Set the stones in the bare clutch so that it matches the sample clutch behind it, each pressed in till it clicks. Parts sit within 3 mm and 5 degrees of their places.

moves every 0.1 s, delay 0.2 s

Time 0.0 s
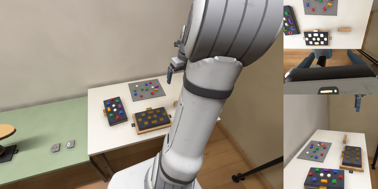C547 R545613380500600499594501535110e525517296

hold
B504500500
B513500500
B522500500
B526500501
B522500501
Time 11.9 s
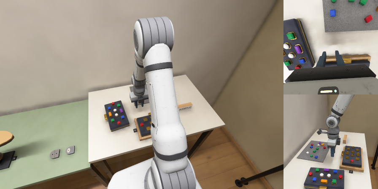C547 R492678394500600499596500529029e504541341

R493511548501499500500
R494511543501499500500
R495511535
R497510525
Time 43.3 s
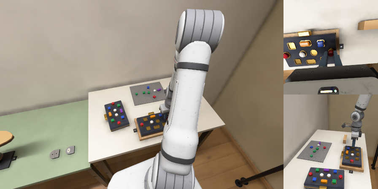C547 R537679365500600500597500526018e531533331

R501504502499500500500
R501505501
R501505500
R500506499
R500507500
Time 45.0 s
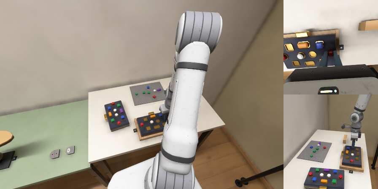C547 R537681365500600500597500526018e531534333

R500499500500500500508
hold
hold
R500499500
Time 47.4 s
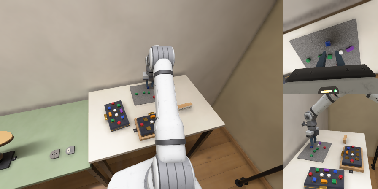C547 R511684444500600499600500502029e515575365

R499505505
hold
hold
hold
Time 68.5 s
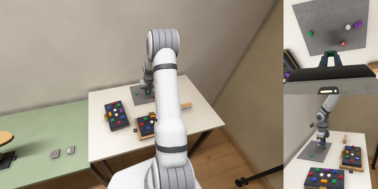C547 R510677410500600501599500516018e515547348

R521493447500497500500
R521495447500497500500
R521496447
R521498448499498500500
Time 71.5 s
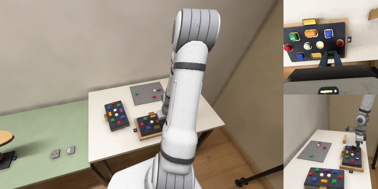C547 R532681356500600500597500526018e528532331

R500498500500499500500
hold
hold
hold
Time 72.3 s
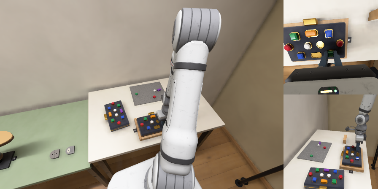C547 R532681355500600500596500527018e528532330

hold
hold
hold
hold
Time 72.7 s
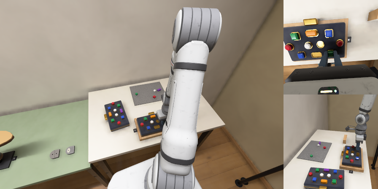C547 R532680355500600500596500527018e528532330

R500496500
R500492500
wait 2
R500500500
hold
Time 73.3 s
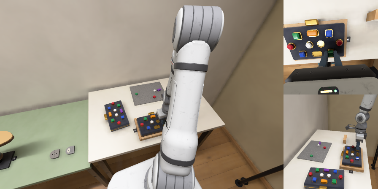C547 R532678356500600500596500527018e528530328

hold
R500503500500501500500
R500506500
R500506500
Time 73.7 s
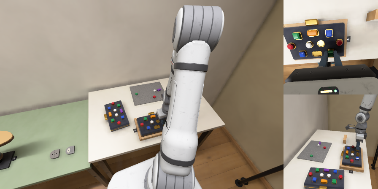C547 R532678356500600500596500526018e528530328

R500505500
R500506500
R500507500
R500507500
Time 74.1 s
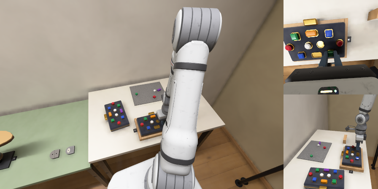C547 R532681356500600500597500526018e528532331

R500508500
hold
hold
R500504500
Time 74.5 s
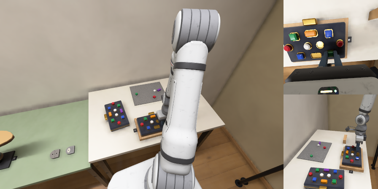C547 R532681356500600500597500526018e528532332

R500501500
R500499500
R500498500
R500497500
hold
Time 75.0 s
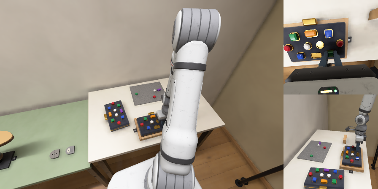C547 R532681355500600500597500526018e528532330

hold
hold
R500499500500500501510
R500499500500500501508
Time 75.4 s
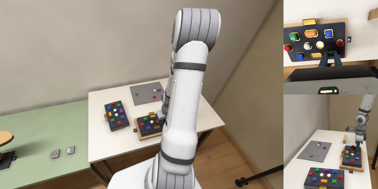C547 R532681355501600500597499526018e528532330

hold
hold
R500497500
R500491500
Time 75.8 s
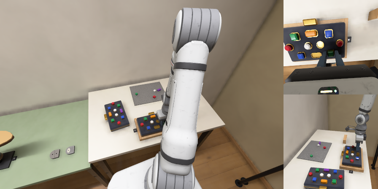C547 R532681356500600500597500526026e528532330

R499487506500498500503
R498486518500494500500
R496490533500489500500
R495495547500485500500
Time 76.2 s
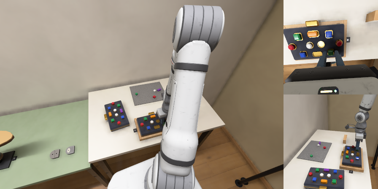C547 R532676360500600500595500531029e527530327

R494499554500483500500
R494502556500483500500
R494503556500483500500
R494504556500483500500
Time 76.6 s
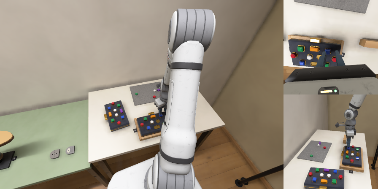C547 R529675379500600500587501550029e525534334

R494505556501482500500
R494507556501482500500
R494507556501483500500
R494508556500483499500
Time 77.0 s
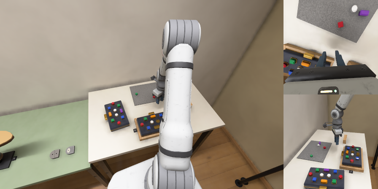C547 R527678402500600499571501570029e524544345

R494509554500483499500
R494510552501483500500
R495510547501485500500
R496509539501488500500
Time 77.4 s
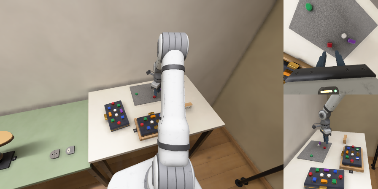C547 R524682427500600499550501587029e522558357

R497509528501491500500
R498508517501494500500
R499506508500497500500
R500502503500499500500
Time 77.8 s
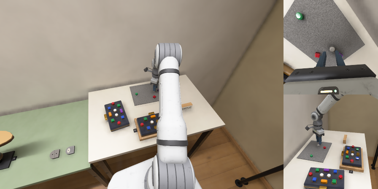C547 R523685437500600500540500592029e522569363

hold
hold
hold
hold
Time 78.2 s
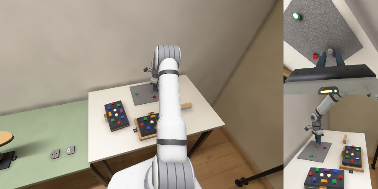C547 R523686438500600500539500592029e522570364

R500503499500492500500
R499505498501486500500
R499510498501489500500
R500512499
R500512500500499500500
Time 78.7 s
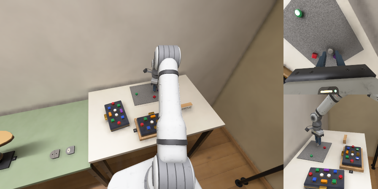C547 R523688437500600501527499596029e521570364

R500508501
hold
hold
R500500500500500500471
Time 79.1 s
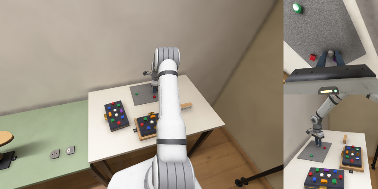C547 R523692437500600500526500597029e521573365

hold
hold
hold
hold
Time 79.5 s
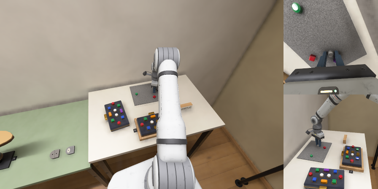C547 R523692437500600500526500597019e521573365

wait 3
R500490499
R500481498500501500500
R500476491500505500500
R500478481500509500500
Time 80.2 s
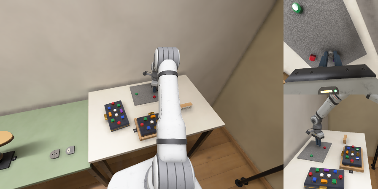C547 R523690437500600501526499597018e521570364

R500480468500514501500
R500481457499517501500
R500484450499519500500
R500487449499520500500
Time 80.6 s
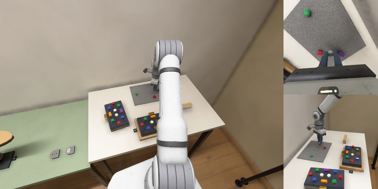C547 R523680425500600501543500590018e522557356

R499490448500520500500
R500492448500519500500
R499494448499519500500
R499495449499519501500
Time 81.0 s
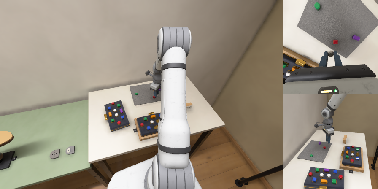C547 R523675404500600501566499575018e521544345

R499497448499519501500
R500498448500519500500
R500500449500519500500
R499502451499518500500
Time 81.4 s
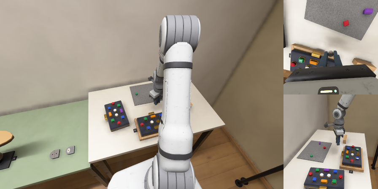C547 R522674386500600500582500557018e521535335

R500505457499516501500
R500507465499514500500
R500509476500510500500
R500510486500507500500
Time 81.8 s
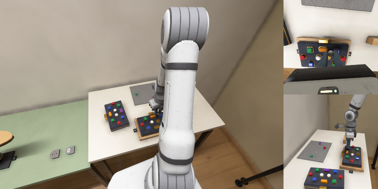C547 R522675367500600500594500535018e521530329

R500508493
R500505498500502500500
R500502500500501500500
R500500500
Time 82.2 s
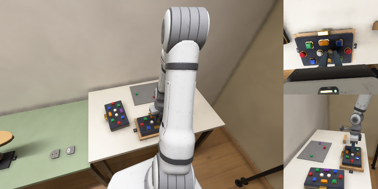C547 R522679361500600500596500526018e521532330

hold
hold
hold
R500502500
R500504499
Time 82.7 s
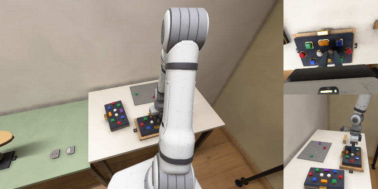C547 R522679361500600500597500526018e521532331

R500505499
R500505500
R500506500
R500507500
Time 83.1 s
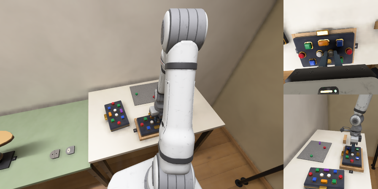C547 R522681361500600500597500526018e521533332

R500507500
R500508500
hold
hold
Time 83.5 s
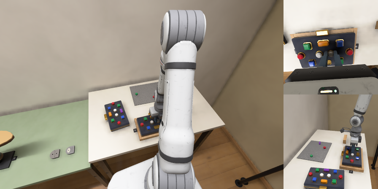C547 R522681362500600500597500526018e521533334

R500505500
R500501500
R500500500
R500498500
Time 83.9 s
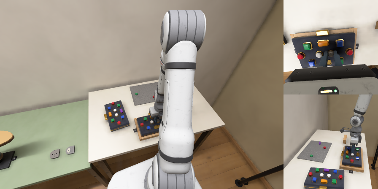C547 R522681361500600500597500526018e521533333

hold
hold
R500498500500500500510
R500498500500500500508
hold
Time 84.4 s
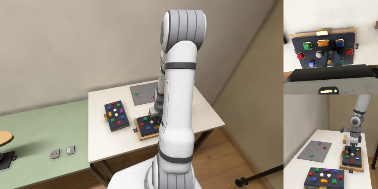C547 R522681361500600500597500526018e521533333

hold
R500499500
R500494500
R500488502500499500515
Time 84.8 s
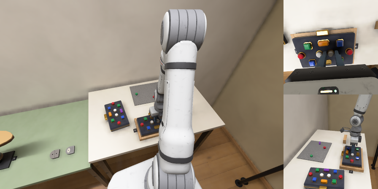C547 R522681361500600500597500526026e521533332

R501486511
R503488524500497500500
R505493539500496500500
R506497548500495500500
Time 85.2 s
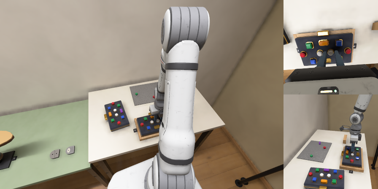C547 R523676366500600500596500528036e522531330

R507500553500495500500
R507502554500495500500
R507504554500494500500
R506505554500494500500
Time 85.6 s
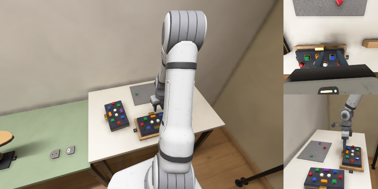C547 R525675384500600500594500534041e523537337

R506506554501495500500
R507506554501495500500
R507507554501494500500
R507508553500494500500
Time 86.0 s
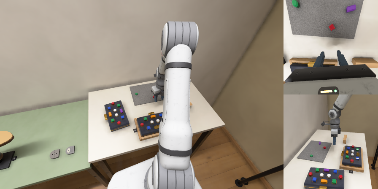C547 R528678409500600500591500542041e524548348

R506509552500495500500
R506510549501496500500
R505510541501496500500
R504510532501496500500
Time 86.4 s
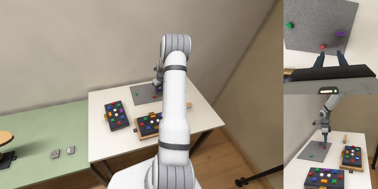C547 R530682430500600499587501549041e526562359

R503508521
R502507512
R501504505
hold
